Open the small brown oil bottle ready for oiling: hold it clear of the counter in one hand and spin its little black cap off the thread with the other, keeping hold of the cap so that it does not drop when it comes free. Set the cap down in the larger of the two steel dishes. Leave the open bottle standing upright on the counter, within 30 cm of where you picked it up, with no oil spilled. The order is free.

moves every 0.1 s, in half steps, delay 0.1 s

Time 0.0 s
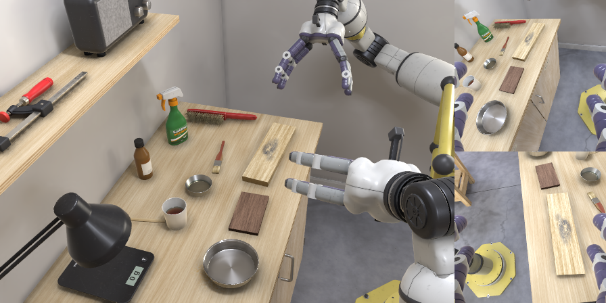C538 R562690583476567430409511541202t529383735i529616735m471616735r471384735e645718697 L557665436481556581596526504202t529617735i529383734m471383734r471617734e589720313

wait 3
Le489504504
hold
Le484506507
hold
Le482506508
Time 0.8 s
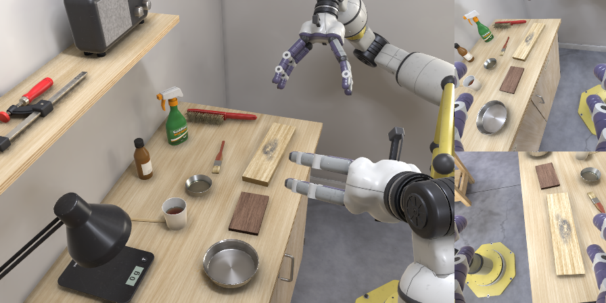C538 R563690583476567430409511541202t529383735i529616735m471616735r471384735e645717697 L557664436481556581596526504202t529617735i529383734m471383734r471617734e586722314

hold
Le479510510
Le472512514
Le467512519
Le470512518
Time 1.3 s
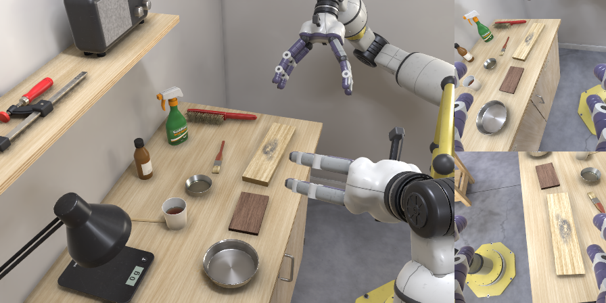C538 R563690583476567430409511541202t529383735i529616735m471616735r471384735e645718697 L557665436481555581596526505202t529617735i529383734m471383734r471617734e580724318

Le471506518
Le467512521
Le464510525
Le459510530
Le461506530
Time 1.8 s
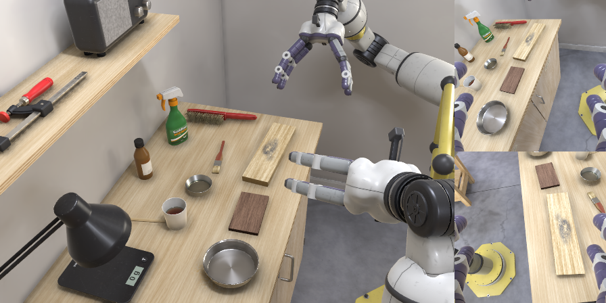C538 R563689583476567430409511541202t529383735i529616735m471616735r471384735e645717697 L557664436481555581596526505202t529617735i529383734m471383734r471617734e570727324

Le455508535
Le455508537
Le455508539
Le462504535
hold
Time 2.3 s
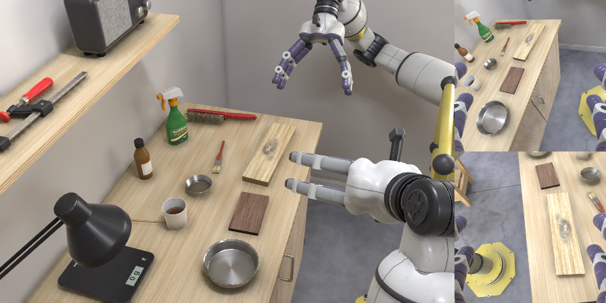C538 R563690583476567430409511541202t529383735i529616735m471616735r471384735e644717697 L557664436481555581596526505202t529617735i529383734m471383734r471617734e558730334

hold
hold
hold
hold
hold
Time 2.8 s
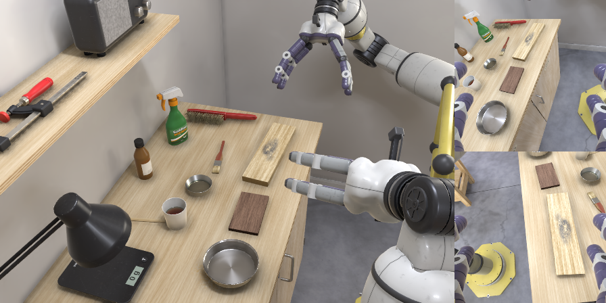C538 R563690583476567430409511541202t529383735i529616735m471616735r471384735e645718697 L557664436481556581596526504202t529617735i529383734m471383734r471617734e558730335

R483502494500504502500t500511500i500490500m500490500r500510500 L488502508498500502500t500489500i500511500m500511500r500489500e513494486
R461506490499510504500t500512500i500488500m500488500r500512500 L471504518495500503500t500488500i500512500m500512500r500488500e536482465
R437510480498516508500t500511500i500489500m500489500r500511500 L453506529491500504500t500489500i500511500m500511500r500489500e539464463
R419512476495522511500t500507499i500490499m500490499r500510499 L443506535488500508500t500493500i500511500m500511500r500489500e511462488
R417512476495522511500t500505500i500489500m500489500r500511500 L441506538488498508500t500495500i500511500m500511500r500489500e490464506
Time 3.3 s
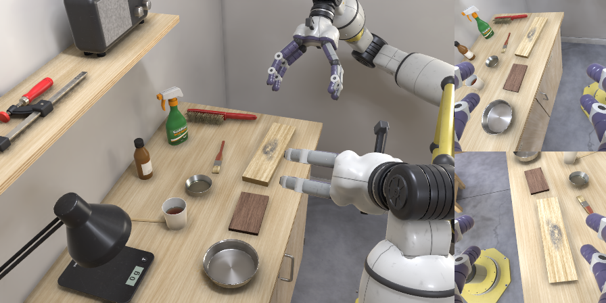C538 R550691579466565432414508550179t529397735i529602735m471602735r471398735e641718694 L548666441480562576596529501180t529603735i529397735m471397735r471603735e563722330

R421512479495522511500t500505500i500489500m500489500r500511500 L441506538488496508500t500495500i500511500m500511500r500489500
R427508478495522513500t500506500i500488500m500488500r500512500 L443506535488496510500t500494500i500511500m500511500r500489500
R413512475495526515500t500508500i500489500m500489500r500511500 L433508543483496511500t500492500i500511500m500511500r500489500
R398516470494528517500t500508500i500489500m500489500r500511500 L421510552477496511500t500492500i500511500m500511500r500489500
R392516468492528519500t500509500i500488500m500488500r500512500 L416510557475494511500t500492500i500511500m500511500r500489500
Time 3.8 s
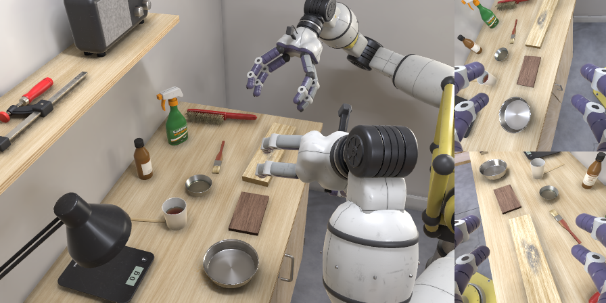C538 R526694573448559438425502566151t529408735i529585735m471585735r471415735e634719689 L531669452476572565594535496151t529592735i529415735m471415735r471585735e548714345

R394516469491530521500t500509500i500488500m500488500r500512500 L418510558473494511500t500491500i500511500m500511500r500489500e455444566
R392516468491530521500t500509500i500488500m500488500r500512500 L418510558471494512500t500491500i500512500m500512500r500488500e481426539
R391516466489530520500t500509500i500488500m500488500r500512500 L416510556471494512500t500491500i500512500m500512500r500488500e494416529
R390520468489530520500t500509500i500488500m500488500r500512500 L416510556473494512500t500491500i500512500m500512500r500488500e495422532
R389520466489530522500t500510500i500488500m500488500r500512500 L414510557475496513500t500490500i500512500m500512500r500488500e499420533
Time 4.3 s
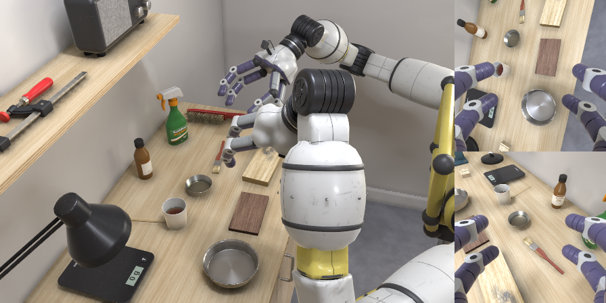C538 R495698565427547450443499582118t529422735i529566735m471566735r471433735e624723680 L508672466470586542592538487120t529578735i529433735m471433735r471567735e540695360

R389516466489530522500t500510500i500495500m500495500r500505500 L416512557475496513500t500490500i500512500m500512500r500488500e503420531
R389516466489530522500t500510500i500495500m500495500r500505500 L414512555477498513500t500490500i500512500m500512500r500488500e507420534
R393518466491528523500t500511500 L419512552481498512500t500489500i500512500m500512500r500488500e510428531
R402518471491524521500t500501500i500497500m500497500r500503500 L429508544487500512500t500489500i500512500m500512500r500488500e511440525
R424512475492520519500t500511499i500480497m500480497r500520497 L448504534492500510500t500488500i500512500m500512500r500488500e511456515
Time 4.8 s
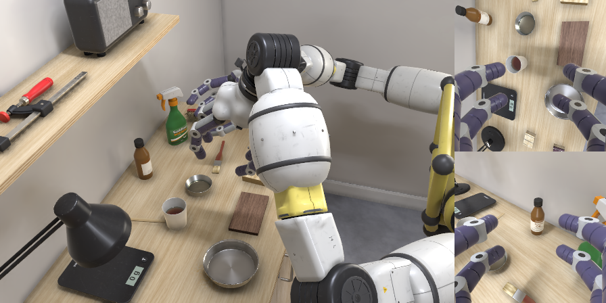C538 R466702557412531465463499593096t529437735i529559735m471559735r471441735e611730663 L487676478467592522590538478086t529562735i529450735m471450735r471550735e540674373

R447510482495516515500t500501500i500498500m500498500r500502500 L462504524496500511500t500488500i500512500m500512500r500488500e513466505
R472506490t500515498i500484497m500484497r500516497 L476502515t500488500i500512500m500512500r500488500e511482494
R491502496499506506500t500501500i500510501m500510501r500490501 Lt500487500i500506500m500506500r500494500e508494490
R500500500 L500498500t500487500i500505500m500505500r500495500
Lt500487500
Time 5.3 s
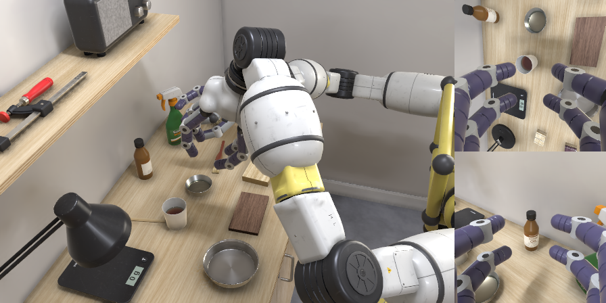C538 R459703554407525471471500596083t529444734i529553734m471553734r471447734e607735657 L481676482463591519589541477052t529542735i529464735m471464735r471536735e542669374

Lt500494498i500512497m500512497r500488497
Lt500497500i500501500m500501500r500499500
Lt500499500
Re507472516
Re509442524
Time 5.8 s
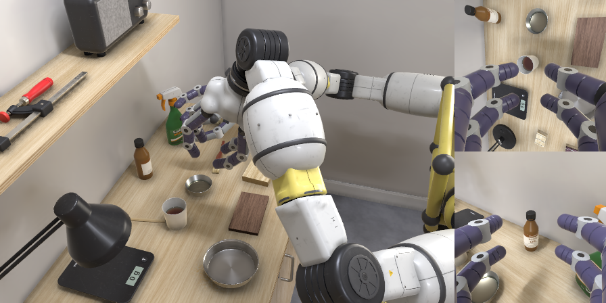C538 R458703554407524472471500596089t529443734i529557734m471557734r471443734e607733657 L481677482463591520588541478042t529534735i529467735m471467735r471533735e542669374

R500498500e512432527
Re511432523
Re515432524
Re514432519
Re515428517 Le500498502
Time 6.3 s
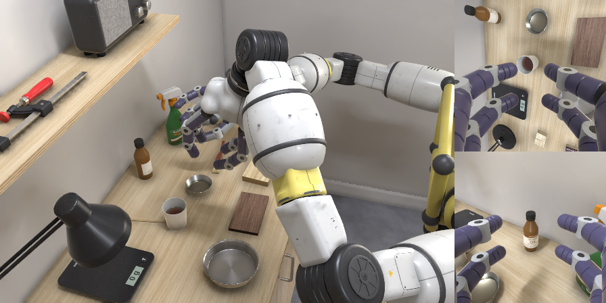C538 R458702554407523472471500596089t529443734i529557734m471557734r471443734e610717663 L481676482462590520588542478042t529534735i529467735m471466735r471533735e542669373

Re515428514
Re514428509
Re517426508
R502502502e515438505
Re510460502
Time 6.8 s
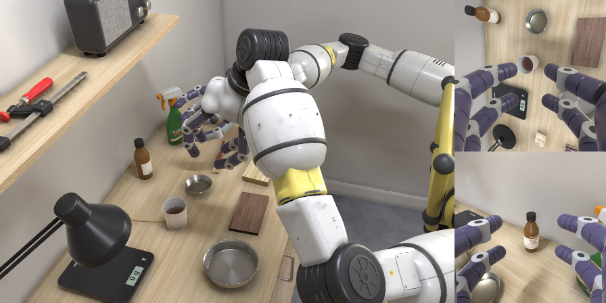C538 R458703554407523472471500596089t529443734i529557734m471557734r471443734e614701665 L481677482463591520588541478042t529534735i529466735m471466735r471533735e542669373

hold
hold
hold
hold
R493512496
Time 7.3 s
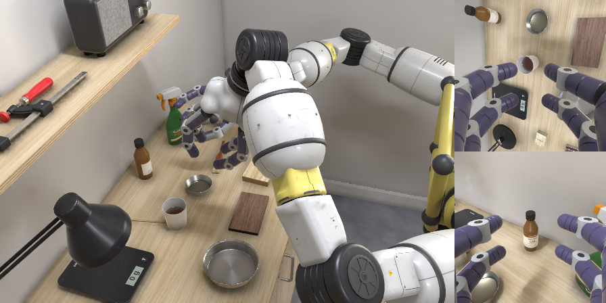C538 R458703554407524472471500596089t529443734i529557734m471557734r471443734e614698665 L481677482463591520588541478042t529534735i529466735m471466735r471533735e542669374

R481530494
R468554489
R457566489
R456572486
R456572486e477546473
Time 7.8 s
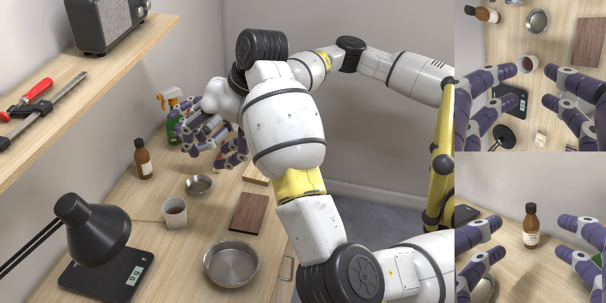C538 R450716552407525471470500596089t529443734i529557734m471557734r471443734e609707660 L481676482463591520588541478042t529534735i529466735m471466735r471533735e542669374

R466558488e482538478
R477540491
R488518497
hold
R500500500
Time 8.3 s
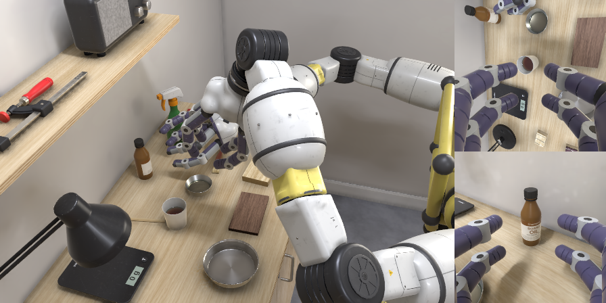C538 R444725550407524472471500596089t529443734i529557734m471557734r471443734e606713656 L481676482463591520588541478042t529534735i529466735m471466735r471533735e542669374

hold
R498502500t500505500i500495500m500495500r500505500
R483508494
R464516488
R441528481t500504500i500495500m500495500r500505500
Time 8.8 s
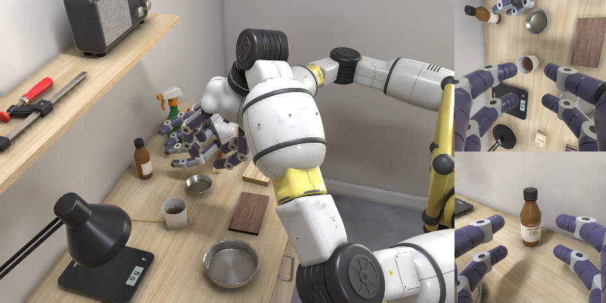C538 R440727549407525471471500596080t529447734i529553734m471553734r471447734e604714653 L481676482463591520588541478042t529534735i529466735m471466735r471533735e542669374

R425534478t500501500i500499500m500499500r500501500
R427536478t500509499i500487498m500487498r500513498
R436532482t500502500i500498500m500498500r500502500
R454524488t500509499i500487498m500487498r500514498
R469516491t500498501i500504501m500504501r500496501
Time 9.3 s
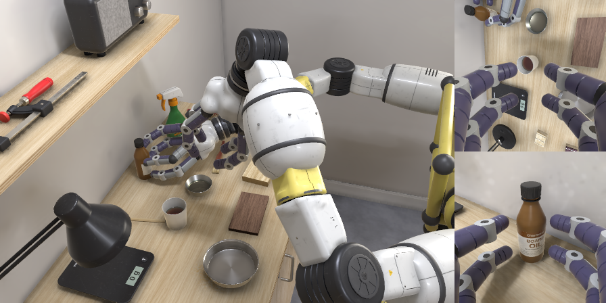C538 R423735544408525471470500595066t529454734i529545734m471545734r471455734e596717637 L481676482463591520588541477042t529534735i529466735m471466735r471533735e542669374

R485506495
hold
R500500500t500498500
hold
R500500500498500500500t500505500i500495500m500495500r500504500
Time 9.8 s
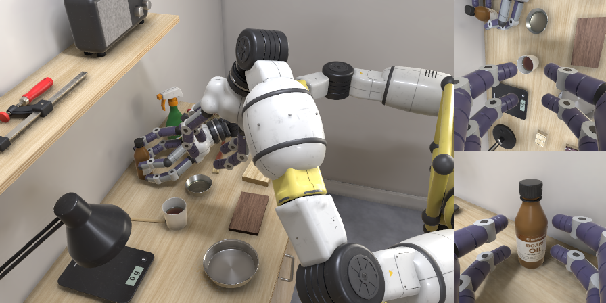C538 R421736543407524472471500596071t529451735i529548734m471548734r471451734e595718634 L481676482463591520588541478042t529534735i529466735m471466735r471533735e542669373

R500500500t500505500
Rt500505500r500504500
Rt500505500i500496500m500496500r500504500
Rt500505500i500496500m500496500r500504500
Rt500505500i500496500m500496500r500504500
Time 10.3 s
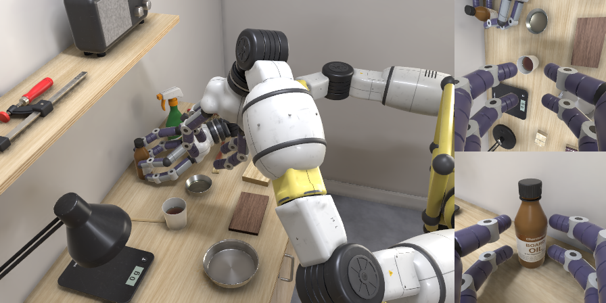C538 R421736543407524471471501596057t529460735i529542734m471542734r471457734e595718635 L481676482463591520588541478042t529534735i529466735m471466735r471533735e542669373

Rt500505500i500496500m500496500r500504500
Rt500505500i500496500m500496500r500504500
Rt500505500i500496500m500496500r500504500
Rt500501500i500496500m500501500r500504500
Ri500501500m500501500r500504500
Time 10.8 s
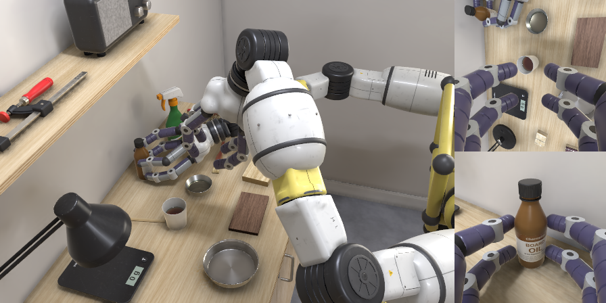C538 R421736543407524471471500596047t529465735i529538734m471538734r471463734e595718635 L481676482463591520588541478042t529534735i529466735m471466735r471533735e542669373

Rt500499499r500504500
Rr500504500
Rr500499500
Rt500514497i500481495m500481495r500517495
Rt500527491i500461486m500462486r500536486
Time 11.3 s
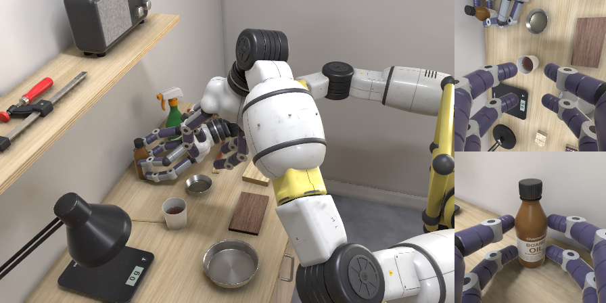C538 R421736543407524471471501596046t529465734i529537734m471538734r471466734e595718635 L481676482463591520588541478042t529534735i529466735m471466735r471533735e542669373

Rt500537485i500448477m500448477r500551476
Rm500450477
hold
Rr500548477
Rt500534485
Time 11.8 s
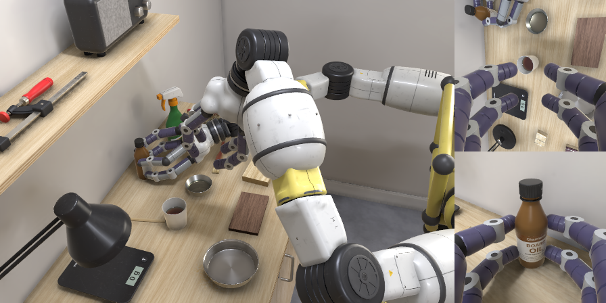C538 R421736543407524471471501596043t529468734i529536734m471536734r471469733e595718635 L481676482463591520588541478042t529534735i529466735m471466735r471533735e542669373

hold
hold
R505478497e502480502 L496500507498502498500
R513454495e505462507 L495500515497504497500e503480515
R529428490 L491502525495504495500e505468524
